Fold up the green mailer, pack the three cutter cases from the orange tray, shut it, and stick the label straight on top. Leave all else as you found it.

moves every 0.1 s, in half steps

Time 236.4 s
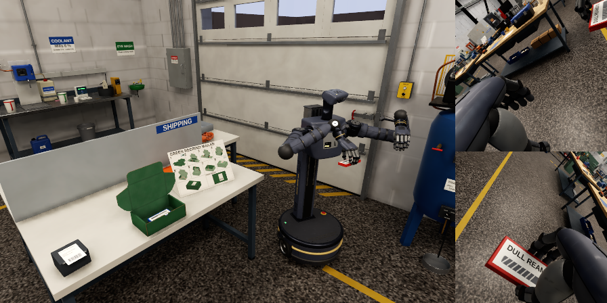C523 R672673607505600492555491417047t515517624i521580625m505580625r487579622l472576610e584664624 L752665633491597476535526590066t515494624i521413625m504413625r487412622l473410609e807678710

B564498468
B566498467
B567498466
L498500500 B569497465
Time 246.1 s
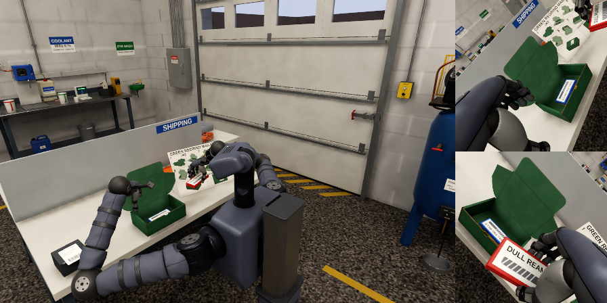C523 R461673562492600504411491545048t514517624i521580625m505580625r488579622l472576610e546664590 L405665499496597526515526405066t515494624i521413625m504413625r487412622l473410609e395678406

Rt504544484m500487497
hold
hold
hold
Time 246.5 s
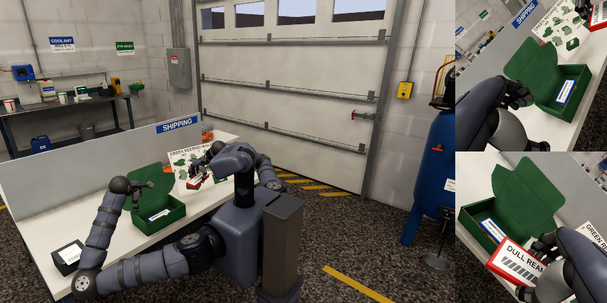C523 R461673562492600504411491545048t515517624i521580626m504580625r488579622l472576610e546664590 L405665500496597526514526405066t515494624i521413625m504413625r487412622l473410609e395678407

R500500500 L500502500 B500500500
R500512500e500512500 L500512500e500512500
R500524500e500526500 L500524500e500526500
R500528500e498530500 L500530500e500532502
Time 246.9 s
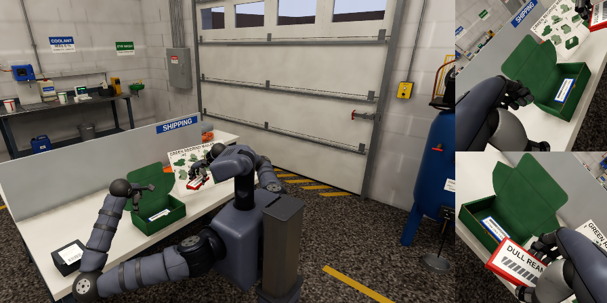C523 R461677562492600504411491545048t515517624i521580626m504580625r488579622l472576610e546667590 L405669500496597526514526405066t515494624i521413625m504413625r487412622l473410609e395681406

R500520500e500522500 L500522500e500522502
hold
hold
hold
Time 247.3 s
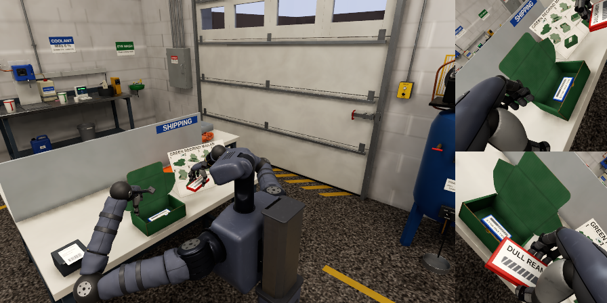C523 R461679562492600504411491545048t515517624i521580626m504580625r488579622l472576610e546670590 L405671500496597526514526405066t515494624i521413625m504413625r487412622l473410609e395684407

hold
hold
R462520504498506498500
R423540509498512498500
R405548512498512498500
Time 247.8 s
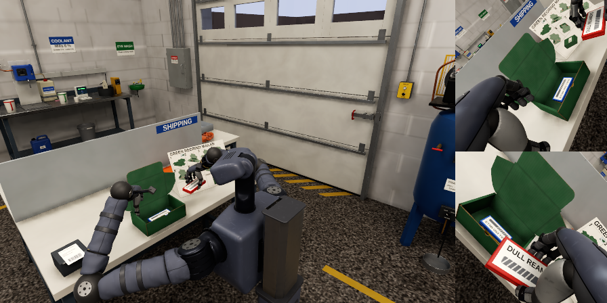C523 R456682563493600503412492548048t515517624i521580626m504580625r488579622l472576610e539672590 L405671500496597526514526405066t515494624i521413625m504413625r487412622l473410609e395684407

R405548512498512498500
R409546512496514498500
R411544512496514498500
R409546512498514498500
